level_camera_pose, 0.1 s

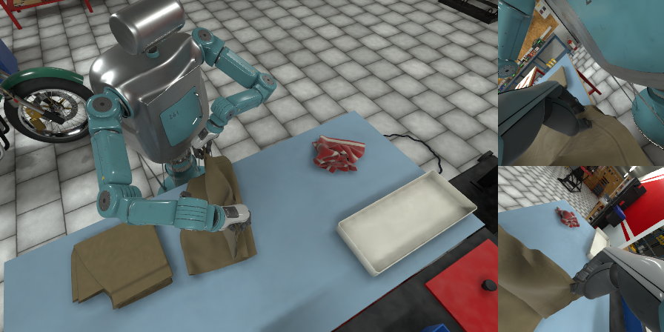R -53 744 327, 0 100 -1, 92 0 40, 0, tips 15 38 125, 22 49 125, 5 48 125. L -198 839 678, 1 100 1, 84 -1 54, 0, tips 15 -34 125, 22 -48 125, 5 -48 124. Base. Camera 956, -2 81 59, 100 2 0
R487686332500600499592500540000t500500500i500500500m500500500 L451710419501600501584499554000t500500500i500500500m500500500 B500500500

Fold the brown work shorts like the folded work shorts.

Rt504532485i497480489m500490494 Lt504469487i497520490m500506496
